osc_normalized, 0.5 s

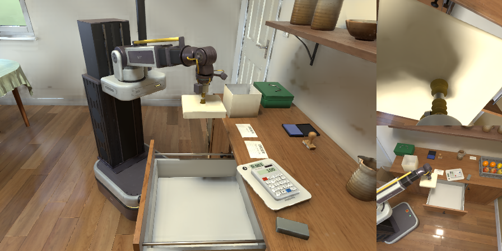R 629 -52 413, 0 1 -100, 99 -15 0, 0. Camera 1162 -745 806, -57 65 -50, 74 67 3

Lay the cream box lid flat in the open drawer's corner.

[0.051, -0.575, -0.425, 0.001, -0.002, -0.029, 1.00]
